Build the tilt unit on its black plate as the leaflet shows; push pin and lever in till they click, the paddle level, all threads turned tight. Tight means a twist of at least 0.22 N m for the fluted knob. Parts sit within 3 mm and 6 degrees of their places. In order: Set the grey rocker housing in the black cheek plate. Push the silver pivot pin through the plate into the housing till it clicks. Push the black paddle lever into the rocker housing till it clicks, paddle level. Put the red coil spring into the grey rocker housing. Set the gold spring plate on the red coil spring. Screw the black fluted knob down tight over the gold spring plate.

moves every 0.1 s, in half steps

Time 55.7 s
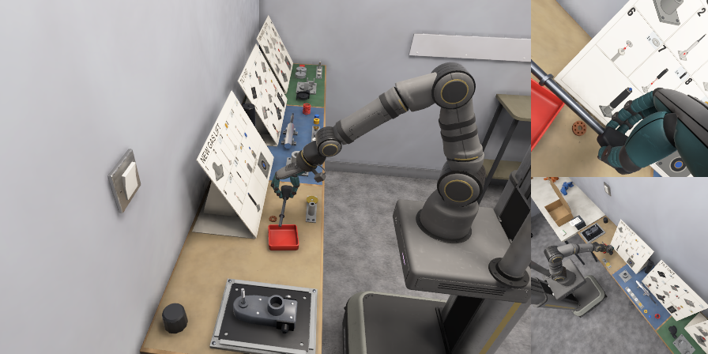C537 R514678461500600500402500520019t513522605i521552605m506557605e605587451

R473504371
R472512373500498500500e471510456
R472524375500496500500
R472534380
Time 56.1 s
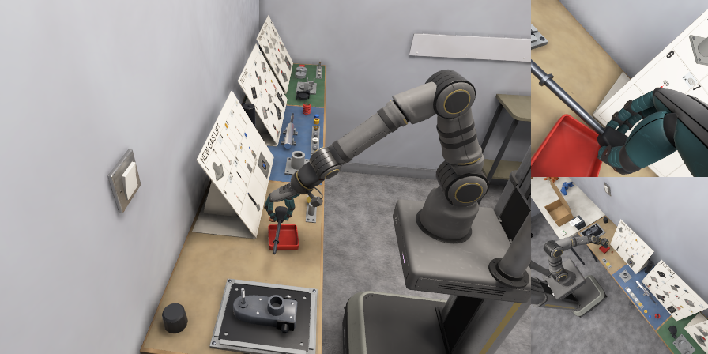C537 R509680438500600501402500518019t513522605i521552605m506557605e600589442

R478544389
R482548405
R488550434499498502500
R491544458
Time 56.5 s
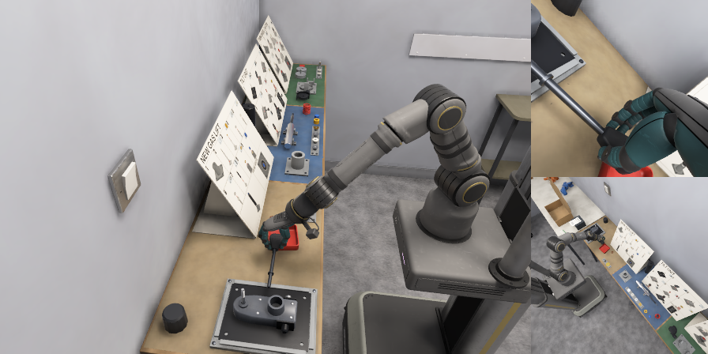C537 R506688422501600501401500517019t513522605i521552605m506557605e592593433

R497530482
hold
hold
hold
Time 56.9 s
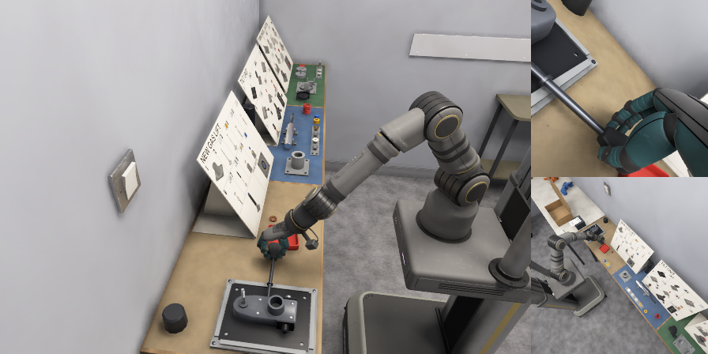C537 R505693418500600501401500516019t513522605i521552605m506557605e590595430

hold
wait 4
R499498502498500499500
R500498500496500499500
R501496498
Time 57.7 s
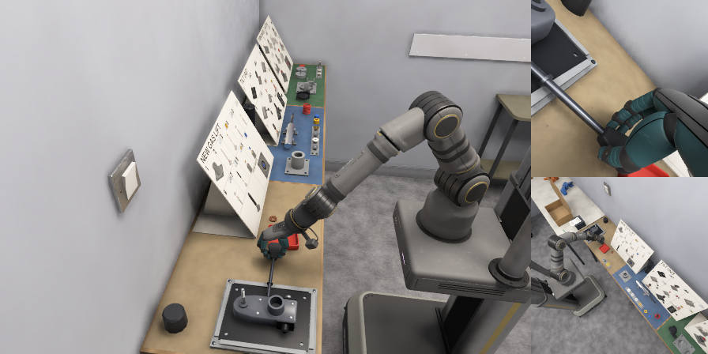C537 R505693418500600500401500516019t513522605i521552605m506557605e590595431

R500498494
R500498492
R498500491
R498498491
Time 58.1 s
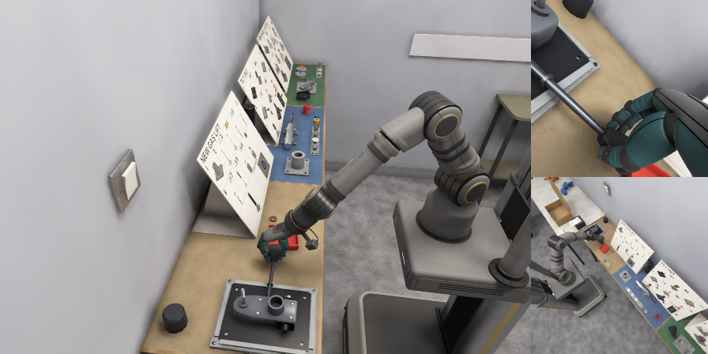C537 R505692417500600499401500516019t513522605i521552605m506557605e590595431

R498498491
hold
R500498494499500502500
hold
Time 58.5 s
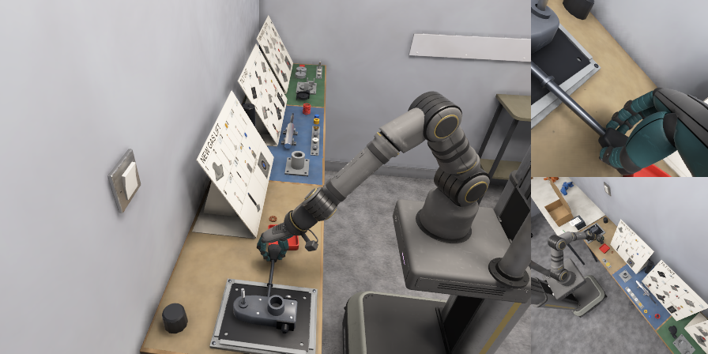C537 R505692416500600499401500517019t511522604i521551605m506556605e590595430

hold
hold
R501500502
R502500509
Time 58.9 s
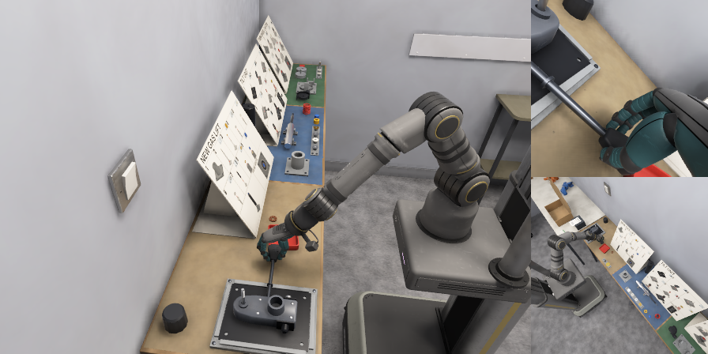C537 R505692416499600499401500517019t511522604i521551605m506556605e590595430

R502500515
R501498517
hold
hold
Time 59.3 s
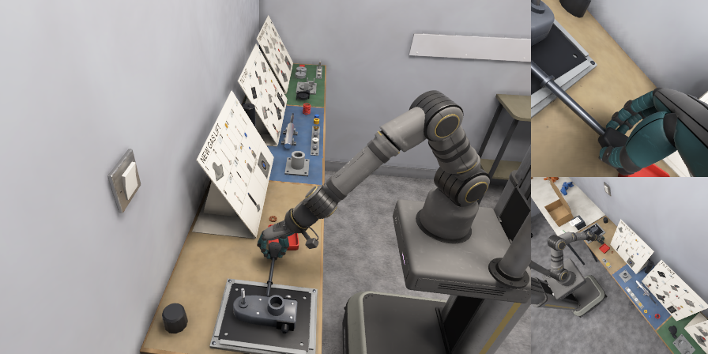C537 R505692418499600499401500517019t512522604i521551605m506556605e591595431

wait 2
R501498498
R500498494
R500498492
R498500491
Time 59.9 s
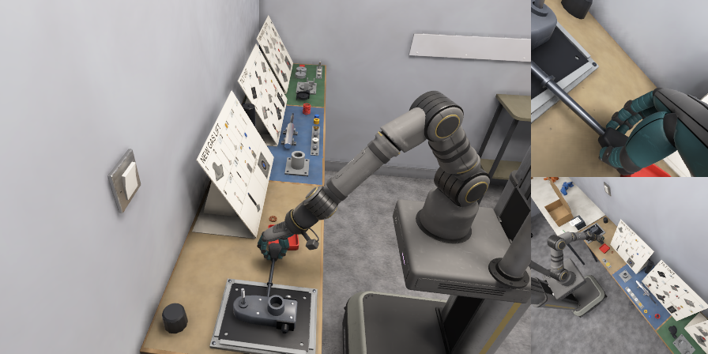C537 R506692417499600499401500517019t512522604i521551605m506556605e591595430

R498500491
R498500491
R498498491
hold
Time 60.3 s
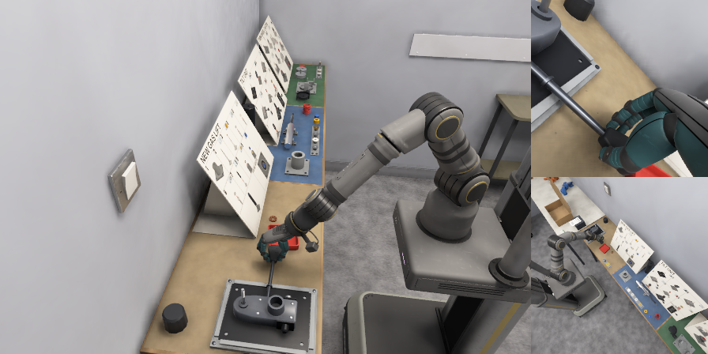C537 R505692415499600499401500517019t512522604i521551605m506556605e590595430

hold
hold
R498498491t501504500i499499500m499498500
R497498482498498499500t502512497i498495498m499495498
R497500474t503520494i498491497m499491497
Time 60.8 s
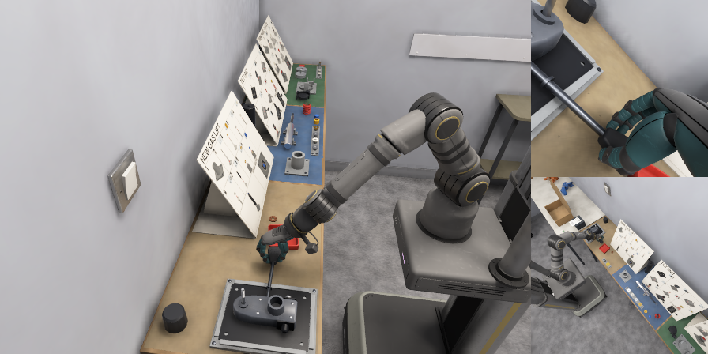C537 R505692413499600499401500516020t511522605i520552605m505557606e590596429

R497500474498498501500t503523493i498490497m500489496
R497498474
R497498476
R497498480i498489496
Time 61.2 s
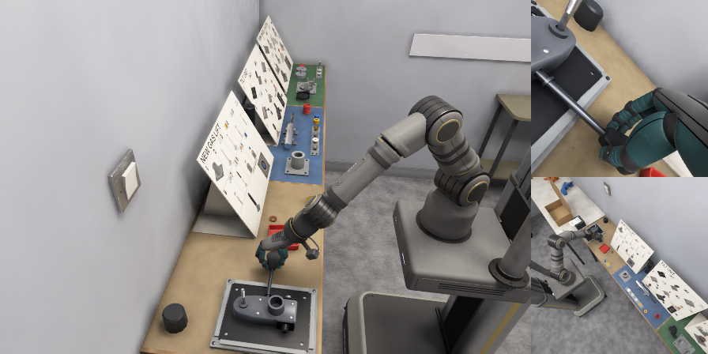C537 R504692409499600498401499515018t512523605i520552606m506556605e589597427

R496498484m499489496
R497498489
R499498489
R500500494
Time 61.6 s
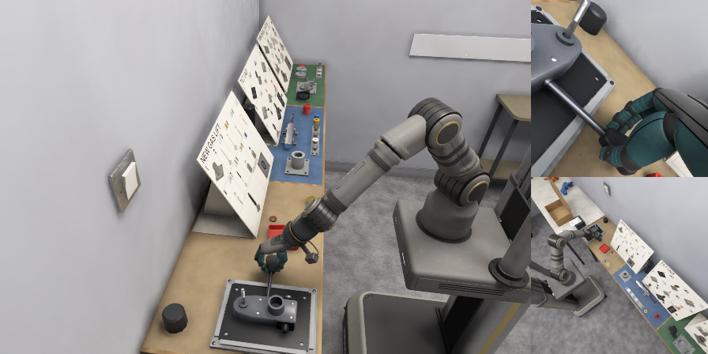C537 R504692406499600498401499516018t511523605i520552605m506556605e589597426

hold
R499498502
R502498509
R501498511
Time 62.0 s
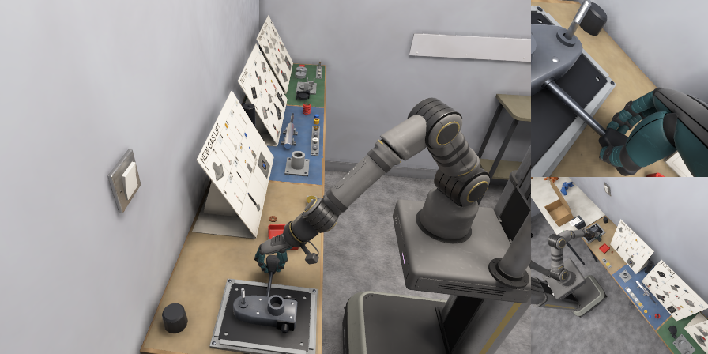C537 R504692406499600498401499516018t511523605i520552605m506556605e589597426

R501500513
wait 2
Rt501516495i499492497m499492497
Rt500506499i500497499m500497499
Rt500499500i500501500m500501500
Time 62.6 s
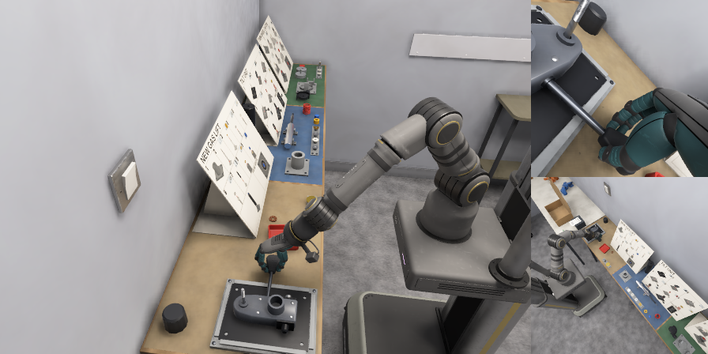C537 R504692407499600498401499515019t512522605i520552605m506556605e589597427

Rt500499500m500501500
Rt500499500i499502500m500502500
Rt499498500i499502500m500502500
Rt499495500i500507500m500505500
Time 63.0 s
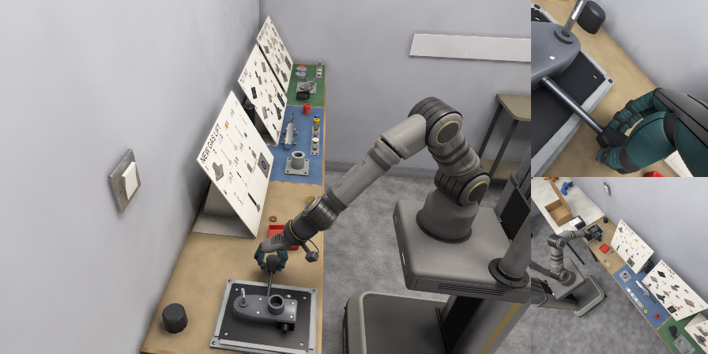C537 R504692407499600498401499515024t513520605i520554606m506559606e589597427

Rt499490499i500512500m500510500
Rt500491499m499508500
Rt501495500m499504500
Rt501499500
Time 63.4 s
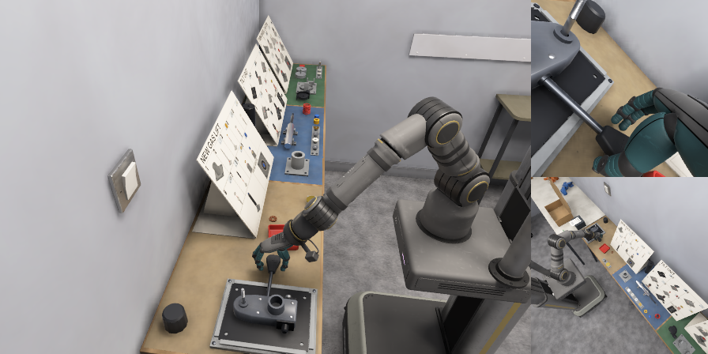C537 R504692407499600498401499516043t512511604i520566606m506567606e589597427

hold
Rt500501500
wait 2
R501470504t500497500i500504500m500504500
R502446513
R508436546t500497500
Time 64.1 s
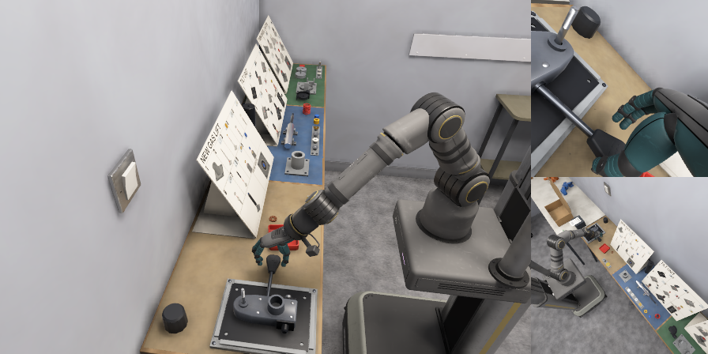C537 R504687409499600498401499516048t513509605i520570606m505570606e591595429

R513448585
R519460614
R520468625501498498500
R521474629
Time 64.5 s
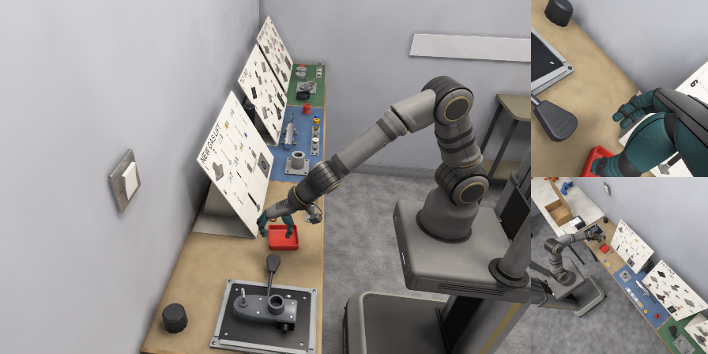C537 R507680428499600498401499515049t513509605i520570606m505571606e597590438

R520476631
R520476631502500499500
R520476631
R520476631502498499500
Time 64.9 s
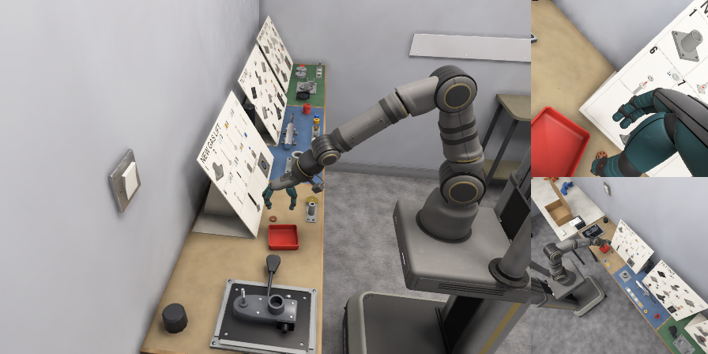C537 R511675451500600499401500515049t513509605i520570606m505571606e603587448

R520478626
R516480609
R513484583
R506490550
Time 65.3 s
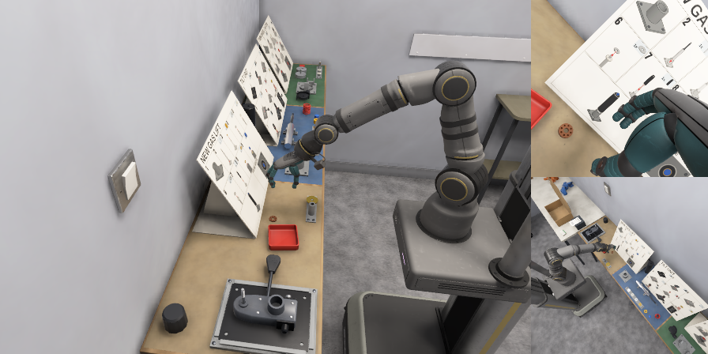C537 R514672469500600499401500514049t513509605i520570606m505571606e607587456

hold
R500500506
hold
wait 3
B500497500
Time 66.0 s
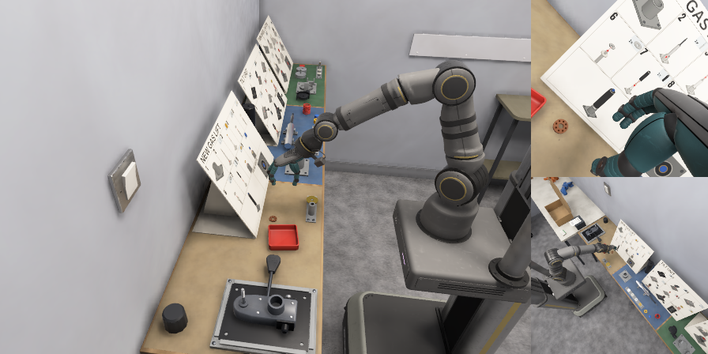C537 R514672470500600499401500514049t513509605i520570606m505571606e607587457

B499491500
B499483500
R501500504500500500500 B498476500
B498470501
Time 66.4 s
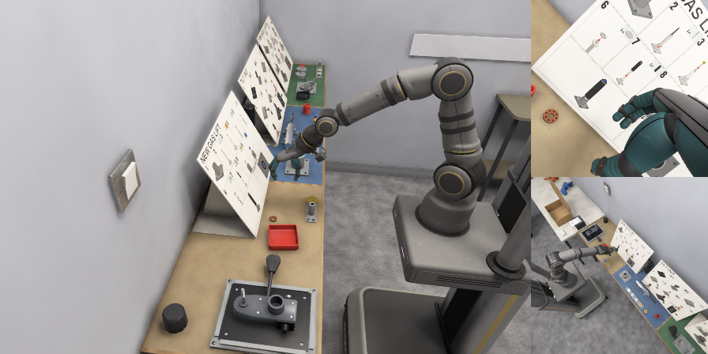C537 R515672476500600500401500514049t513509605i520570606m505571606e609587462

B497464501
B497458500
B497452500
B497447501
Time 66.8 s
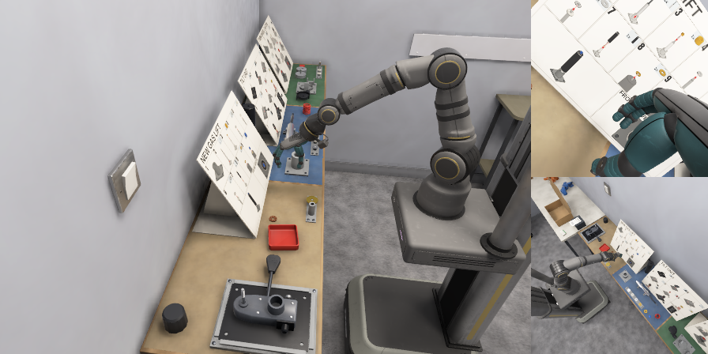C537 R519672495500600500401500514049t513509605i520570606m505571606e612587479

B496442501
B495438500
B495434500
B495431501
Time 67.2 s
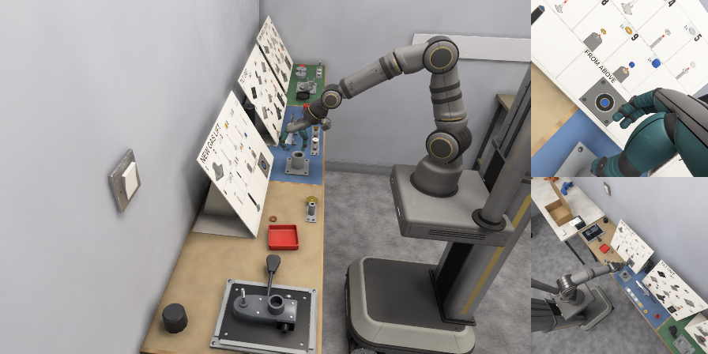C537 R525672521500600500401500514049t513509605i520570606m505571606e618587504

B495428501
B495426501
B495425501
B495424501
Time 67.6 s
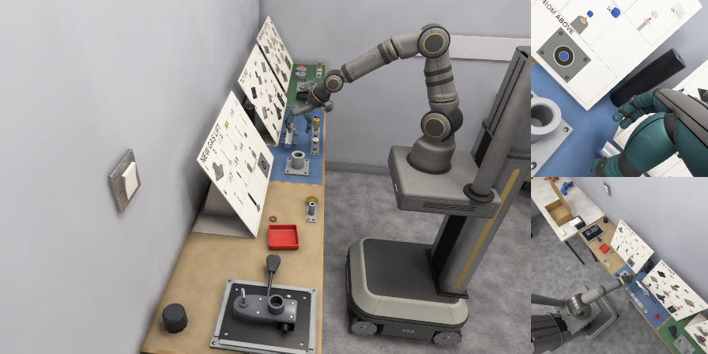C537 R531672551500600500401500513049t513509605i520570606m505571606e624587534

B495424501
B495425501
B494426500
B494428500
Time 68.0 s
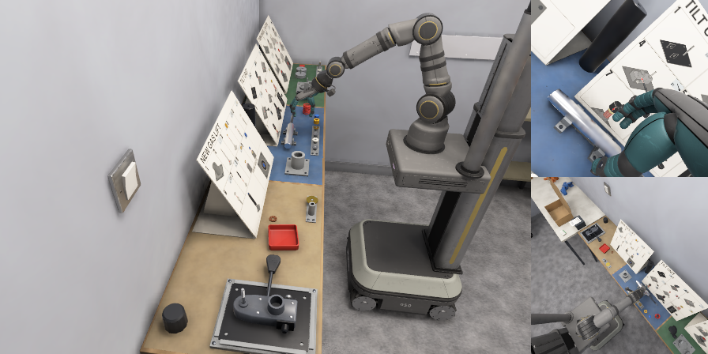C537 R536672578500600500401500513049t513509605i520570606m505571606e630587565

R500498500 B495430501
B496434501
B496438501
B496442500
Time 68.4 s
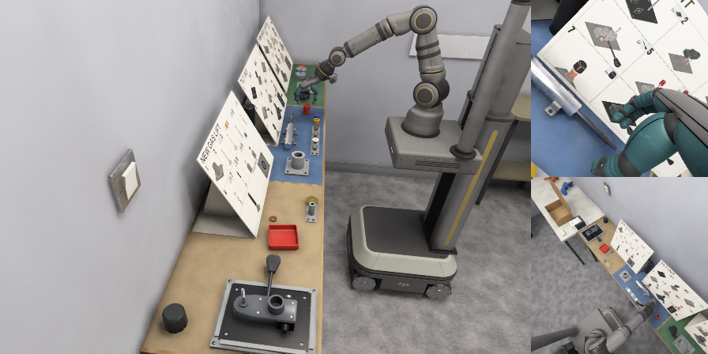C537 R542672605500600499401500513049t513509605i520570606m505571606e636587592

B496446500
B496451500
B497457501
B498463501
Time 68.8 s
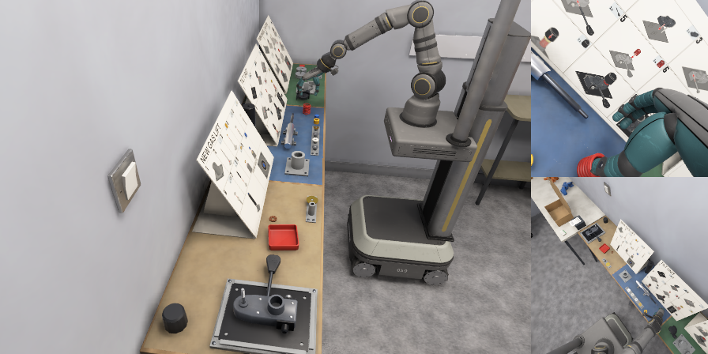C537 R547672628500600499401500513049t513509605i520570606m505571606e640587612

B498470501
B498476500
B499483500
B499490500
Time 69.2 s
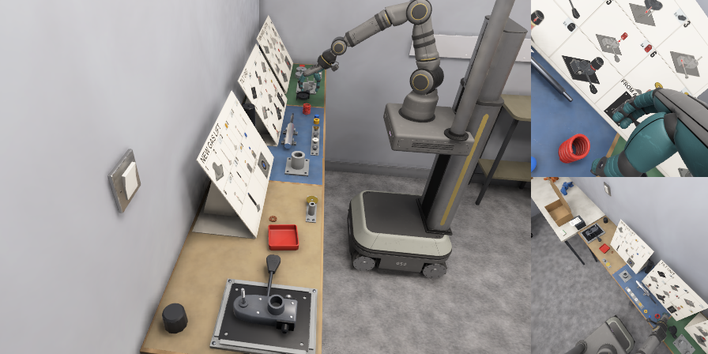C537 R548672636500600499401500513049t513509605i520570606m505571606e642587623

hold
hold
hold
hold
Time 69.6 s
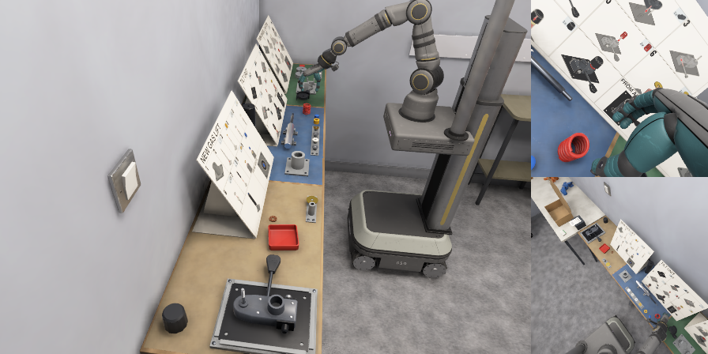C537 R549672636500600500401500513049t513509605i520570606m505571606e642587624

R498526499
R497552497500502500500
R497570497
R499564498
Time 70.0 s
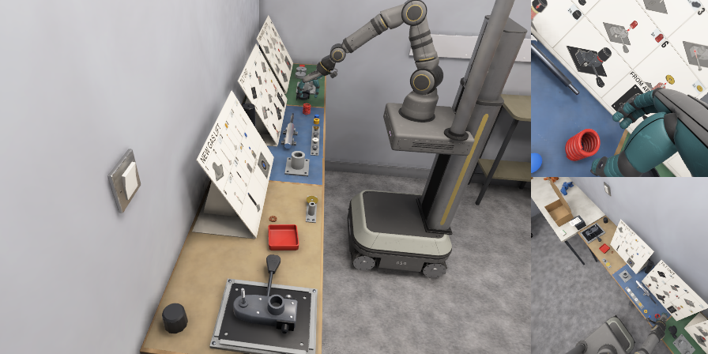C537 R548679636500600500401500514049t513509605i520570606m505571606e639589625

R500542500
hold
hold
hold
R497516495502500501500
